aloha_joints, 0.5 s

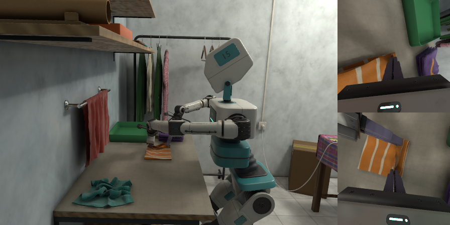R joints 94 90 -102 129 -90 56 34, 394 -284 761, 31 36 -88, 12 -93 -34, 4. L joints 86 -10 -100 56 -72 41 54, 510 -267 758, 9 -66 -74, -9 -75 66, 3. Torso joints 202. Base. Camera 397 1457 1349, 0 -98 -20, -100 0 3
[1.501, -0.178, -1.746, 0.978, -1.248, 0.708, 0.948, 0.02, 1.637, 1.566, -1.778, 2.253, -1.565, 0.975, 0.596, 0.03, 0.202, 0.000, 0.000, 0.000]

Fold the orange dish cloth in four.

[1.480, -0.175, -1.751, 0.979, -1.257, 0.679, 0.938, 0.15, 1.618, 1.571, -1.790, 2.245, -1.573, 0.944, 0.579, 0.16, 0.202, 0.000, 0.000, 0.000]
